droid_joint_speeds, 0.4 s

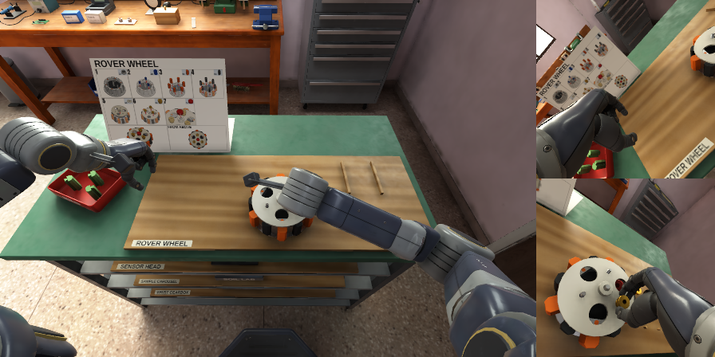R joints 28 48 -83 109 13 -103 79, 452 -72 98, 0 0 -100, 96 -29 0, 19, tips 16 29 124, 23 63 125, 6 63 125, -10 40 64, -21 39 58. L joints 79 83 -90 109 72 -57 18, 474 296 174, 0 0 -100, -96 26 0, 23, tips 15 -20 125, 15 -73 126, 7 -44 74, -10 -40 66, -21 -39 60. Torso joints 604. Base. Head 0 52. Camera 108 3 638, 61 0 -79, 0 -100 0

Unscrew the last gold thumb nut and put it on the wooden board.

[0.83, 0.40, -0.31, 0.03, 1.27, 1.50, -2.12, 0.97, 0.000, 0.007, -0.003, 0.000, -0.004, 0.000, 0.000, -0.004, -0.001, 0.000, 0.000, -0.007, 0.001, 0.000, -0.007, 0.00, 0.00, 0.00, -0.01, 0.00, 0.00, -0.01, 0.76, 0.000, 0.000, 0.000, 0.000, 0.000, 0.000, 0.000, 0.000, 0.000, 0.000, 0.000, 0.000, 0.000, 0.000, 0.000, 0.000, 0.000, 0.000, 0.000, 0.00, 0.00]
